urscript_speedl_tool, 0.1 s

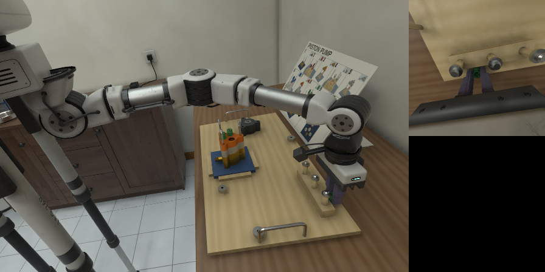R 242 468 404, 0 100 1, -8 -1 100, 17. Base. Camera 504, -9 52 85, 99 17 0

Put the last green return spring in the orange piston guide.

speedl(in_tool([-0.028, 0.003, -0.119, 0.00, -0.04, -0.22]), a=5)
rq_move(229)
set_base([0.000, 0.000, 0.00])
